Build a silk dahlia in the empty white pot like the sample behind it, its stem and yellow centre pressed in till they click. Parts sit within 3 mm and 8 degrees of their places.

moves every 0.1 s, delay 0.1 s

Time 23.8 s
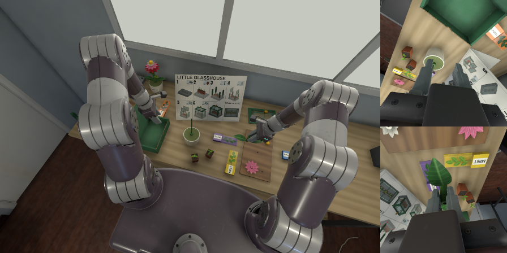C560 R571702348467594506483500401015e579584316 L454685367525597505482500598040e446568333

R446468506500494501500 L444480498501492495500
R446469506500495501500 L442485498500493497500
R446470506500495501500 L441492498500493499500
R445470506500494501500 L440498498500493500500
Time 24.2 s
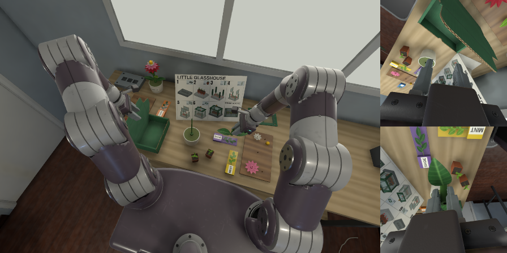C560 R548689351467594503491500400015e562573316 L430676367533594510471500596040e431566326

R444474507500494501500 L443509498500492501500
R443480507500495501500 L448521498500492501500
R445488506500496501500 L461536498500492501500
R450494505 L473549498500493501500
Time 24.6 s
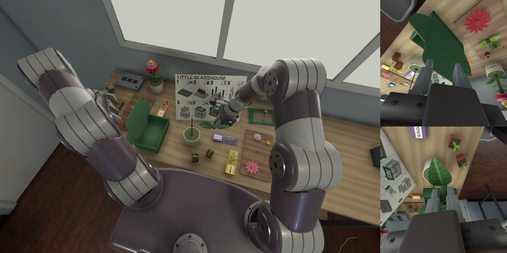C560 R528679353467594501498500400015e547567313 L408678367532594513462500592040e417574324

R463498504500499502500 L483552499500495501500
R475499503 L489547499500496501500
R488499501 L493536498
R497498499500500500500 L496524498
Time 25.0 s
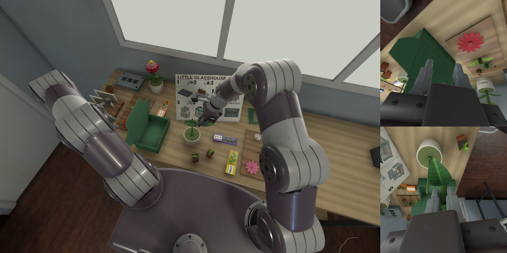C560 R509677356466594500501500400015e538568313 L397701366531594516454501589040e409591327

L498512499
R500499498 L500503499
hold
hold
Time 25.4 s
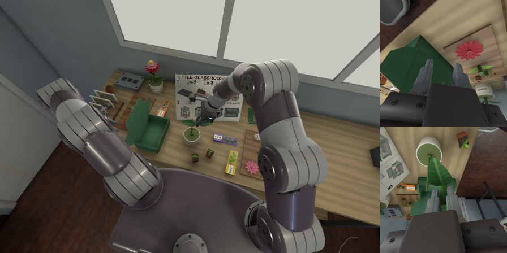C560 R507677356466594499501500400015e537568313 L395707366530594516453500588040e407598327

hold
hold
L502498499
R502499498
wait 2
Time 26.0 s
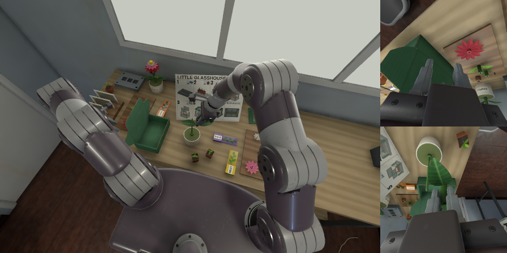C560 R507677356466594499501500400015e537569313 L396707366530594516453500588040e407597327

hold
R497500505
R493500512
R490500518
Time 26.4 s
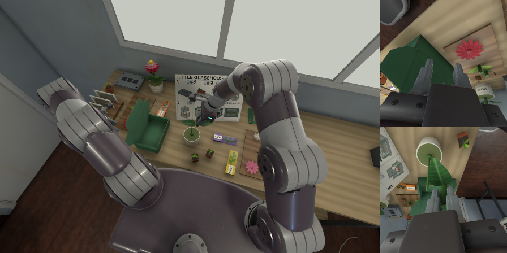C560 R507677357466594499501500400015e537569314 L396707367530594516453500588040e407597328

R488500522
R490500519
R493500512
R497502505
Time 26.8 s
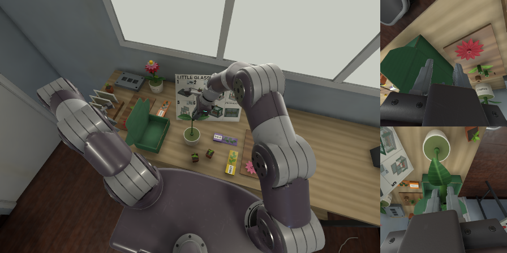C560 R502678365466594499501499400015e534575317 L396707366530594516453500588040e407597327

R500505501
R501507499 L501498498
R501507498
R501504499
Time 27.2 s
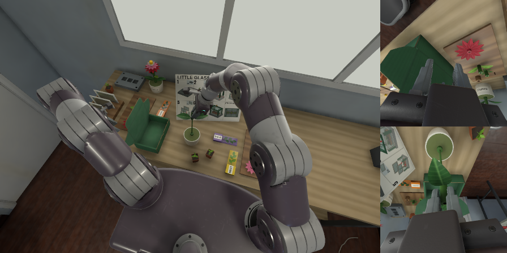C560 R501680367466594499501500400015e534577319 L396707366530594516453500588040e407597327

hold
hold
R500499498
hold
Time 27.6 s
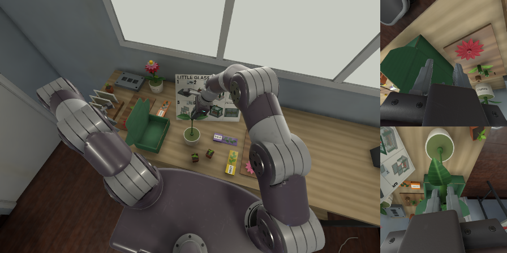C560 R501681367466594499501500400015e534578319 L396707366530594516453500588040e407597327

hold
R501510498
R501522498
R501536499
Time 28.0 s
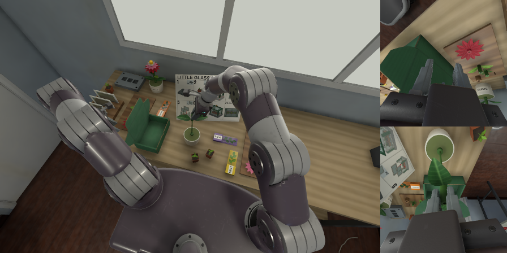C560 R501684367466594499501500400015e534579319 L396707366530594516453500588040e407597327

R501545499
R501550499
R501550498
R501546498
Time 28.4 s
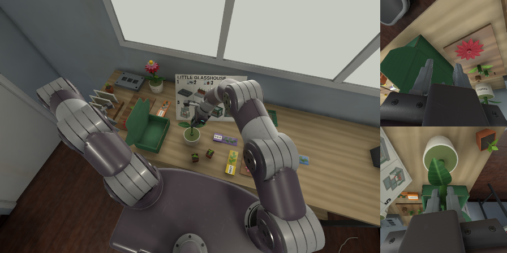C560 R501704367466594499502499400015e532593324 L396707366530594516453500588040e407597327

R500540499
R500529499
R501518499501500501513
R501507499
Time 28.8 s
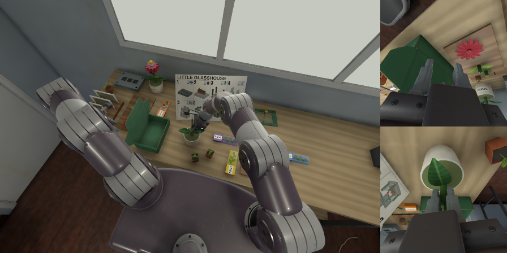C560 R501718367466594499501499400015e532609326 L396707366530594516453500588040e407597327

R501502498500500500500
hold
R501497499
R505491499
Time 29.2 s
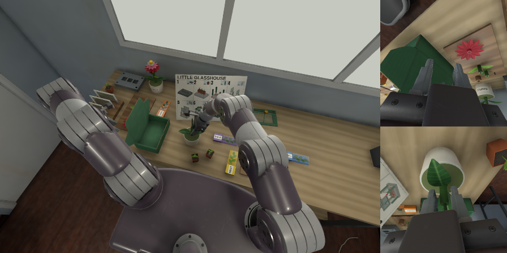C560 R501720367466594499502500400028e532611326 L396707366530594516453500588040e407597327

R511484499500500499500
R526480497500500495500
R542478495500500490532
R554480491500500481500
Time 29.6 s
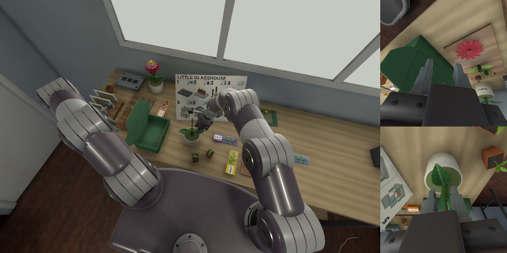C560 R507715367468595499501500400028e534604326 L396707366530594516453500588040e407597327

R560482488500500475500
R557485488500500480500
R551489488500500488500
R540494489
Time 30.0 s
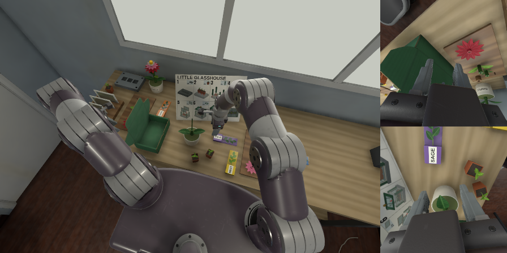C560 R530707363495600500501500400060e539592325 L396707366530594516453500588040e407597327

R527497493
R514499496
R505499497500500499500
R501499498
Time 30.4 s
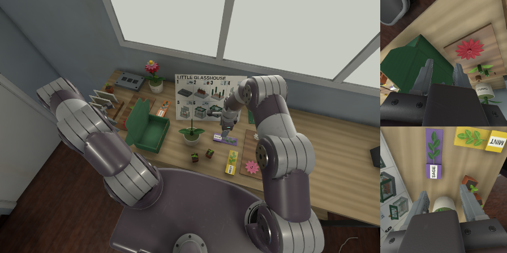C560 R541706361499600500501500400060e545589324 L395707366530594516453500588040e407597327

hold
hold
B498504495
B494512487
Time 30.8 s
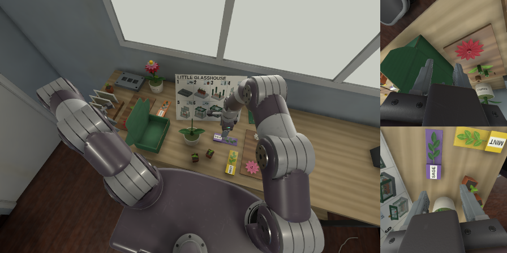C560 R542706360500600500501500400060e545588324 L396707366530594516453500588040e407597327

B489521477
B485528468
B481536459
B478543451
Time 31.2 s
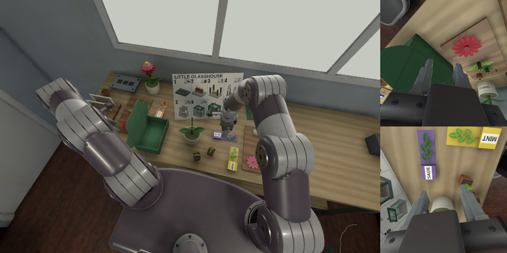C560 R541706360500600500501500400060e545588325 L395707366530594516453500588040e407597326

B475550444
B474554440
B472558435
B471561431
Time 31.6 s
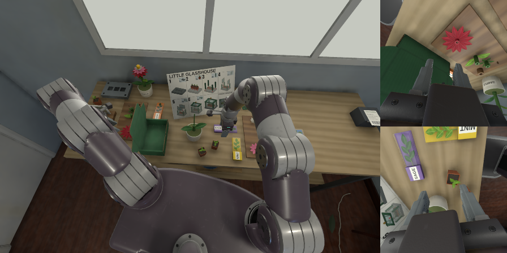C560 R541706361500600500501500400060e546589326 L395707367530594516453500588040e408597326

B470563429
L501499499 B469564428
B469563429
B471561432
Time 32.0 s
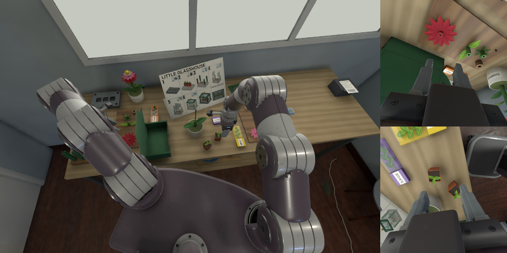C560 R541706361500600500501500400060e546589327 L395707367530594516453500588040e409597326

B473557436
B474553441
B476547447
B479541453
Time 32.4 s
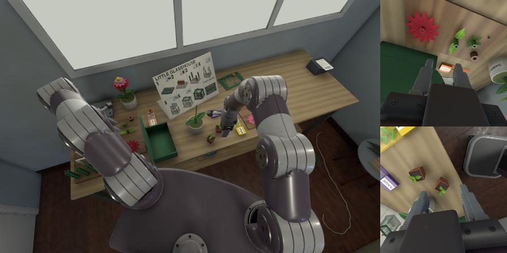C560 R542706361500600500501500400060e547589326 L396707367530594516453500588040e409597327

B483534461
B486527469
B490519479
B495510489
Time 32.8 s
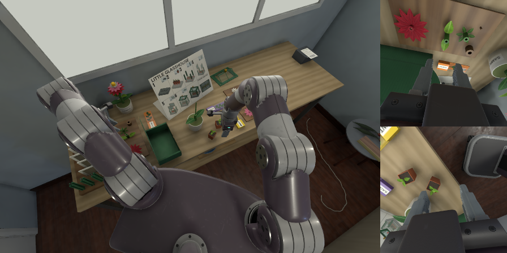C560 R542706361500600500501500400060e547589325 L396707367530594516453500588040e409597327

hold
hold
hold
hold
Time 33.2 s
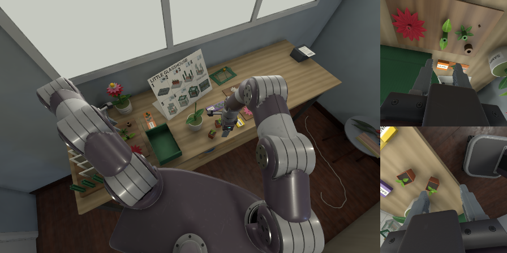C560 R542706360500600500501500400060e545589324 L396707366530594516453500588040e407597327

hold
hold
hold
hold
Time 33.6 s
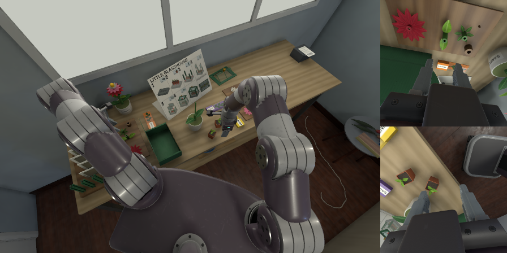C560 R542706360500600500501500400060e545588324 L396707366530594516453500588040e407597327

hold
R511500497500501500480 L502509499
R522501495500503500500 L501521500
R536503491500505500500 L502533500500501500500
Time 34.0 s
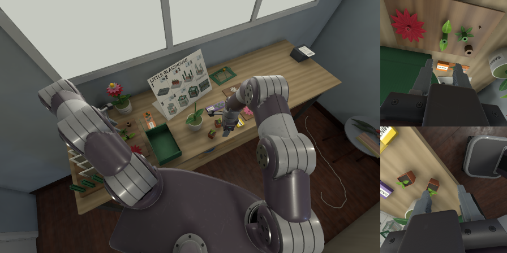C560 R543706360500600500501500400051e546588324 L396709366530594516453500588040e407599328

R547504486500506500500 L503539501
R554505479500507500500 L504535501
R557506473500508500500 L503525500
R556505467500509499500 L501513499
